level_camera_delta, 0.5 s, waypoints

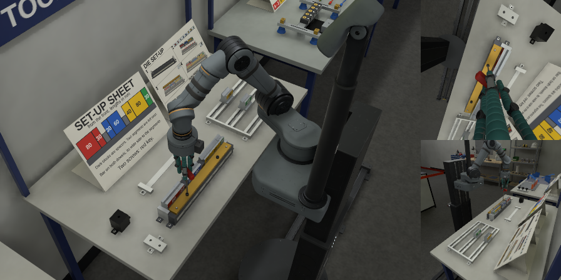R -86 1244 1003, 0 100 0, -82 0 -57, 27. Base. Camera 2295, 0 73 68, 100 0 0

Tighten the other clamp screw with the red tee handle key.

R503500499500428501490 B500500500
